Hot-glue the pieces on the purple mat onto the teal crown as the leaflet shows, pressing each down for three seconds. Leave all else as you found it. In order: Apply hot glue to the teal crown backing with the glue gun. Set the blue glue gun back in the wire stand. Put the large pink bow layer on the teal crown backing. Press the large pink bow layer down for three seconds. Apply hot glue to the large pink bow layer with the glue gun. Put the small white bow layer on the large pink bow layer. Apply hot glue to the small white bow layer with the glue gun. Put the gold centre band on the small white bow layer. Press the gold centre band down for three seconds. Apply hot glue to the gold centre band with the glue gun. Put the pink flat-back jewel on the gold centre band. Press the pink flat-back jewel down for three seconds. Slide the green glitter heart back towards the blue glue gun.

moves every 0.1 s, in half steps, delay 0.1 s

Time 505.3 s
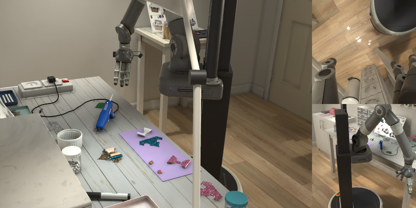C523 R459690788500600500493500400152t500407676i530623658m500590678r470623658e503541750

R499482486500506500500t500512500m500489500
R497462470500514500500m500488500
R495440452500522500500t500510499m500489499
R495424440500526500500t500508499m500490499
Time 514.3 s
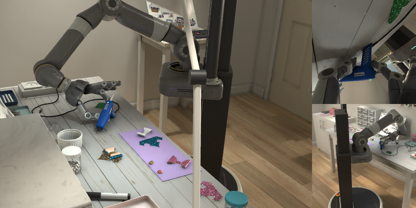C523 R452667624584555500538442572038t500467676i530621660m500529677r470621660e450573682

R502500500502500500500t500521493i500492506m500472490r500492506
Rt500522493i500492506m500474491r500492506
R500500500i500492505r500492505
Ri500492505r500492505
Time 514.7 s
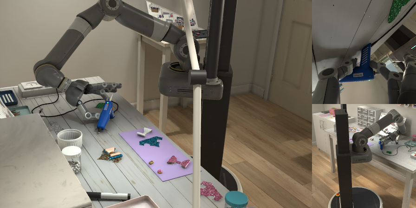C523 R452667624584555500538442572033t500468675i530612667m500525676r470612667e450573682

Ri500492505r500492505
Ri500492505m500475491r500492505
Ri500492504r500492504
hold
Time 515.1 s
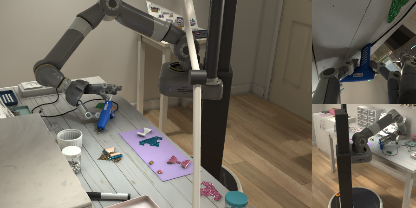C523 R452667624584555500538441572030t500471675i530603673m500524676r470603673e450573682

hold
Rt500516494i500497501m500479492r500497501
Rt500508498i500499500m500489497r500499500
Rt500499500i500501500m500500501r500501500
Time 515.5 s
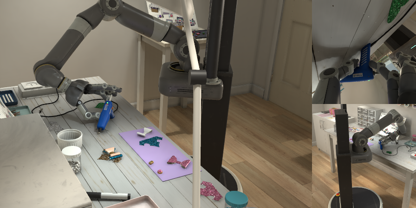C523 R452667624584555501538441571029t500471675i530596676m500524676r470596676e450573682

Rt500498500m500501500
Rt500498500m500502500
Rt500500499m500501499
Rt500494499i500509495m500507500r500509495
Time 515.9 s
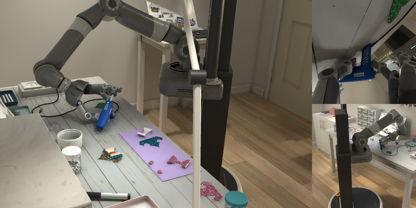C523 R452667624584555501538441572039t500466676i530598675m500528677r470598675e450573682

Rt500493499i500516491m500510500r500516491
Rt500493500i500520487m500510501r500520487
Rt500497500i500517488m500505501r500517488
Ri500510491r500510491
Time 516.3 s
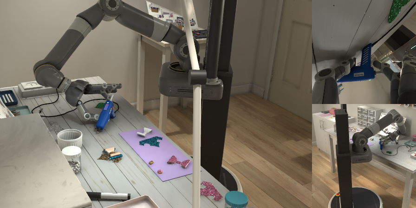C523 R452667624584555501538442572055t500460676i530615665m500538677r470615665e450573682

R488494503i500509492r500509492
R471486507i500505496r500505496
R461478507497490505500i500503497r500503497
R462470502496476509500i500505496r500505496
